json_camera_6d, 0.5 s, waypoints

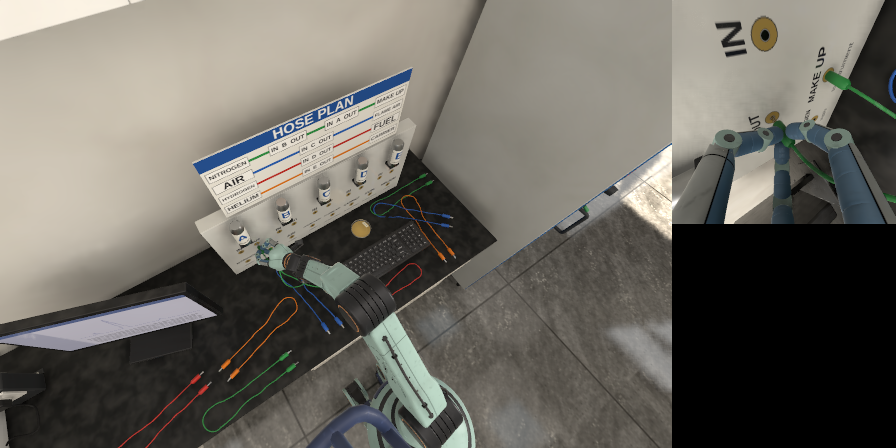R -273 99 1130, -75 -17 64, -5 98 21, 8, tips 0 -10 142, 12 4 144, -13 4 143. Base. Camera 1216, 1 -46 -89
{"arm": {"position": [-0.273, 0.099, 1.130], "rotation": [0.664, -0.123, 0.737, -0.049, 0.977, 0.208], "gripper": 0.008, "thumb": [0.000, -0.010, 0.142], "index": [0.012, 0.004, 0.144], "middle": [-0.013, 0.004, 0.143]}, "base": [0.000, 0.000, 0.000]}

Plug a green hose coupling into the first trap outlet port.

{"arm": {"position": [-0.276, 0.095, 1.132], "rotation": [0.664, -0.123, 0.737, -0.049, 0.977, 0.208], "gripper": 0.000, "thumb": [0.000, -0.009, 0.142], "index": [-0.006, 0.002, 0.134], "middle": [0.005, 0.001, 0.133]}, "base": [0.000, 0.000, 0.000]}
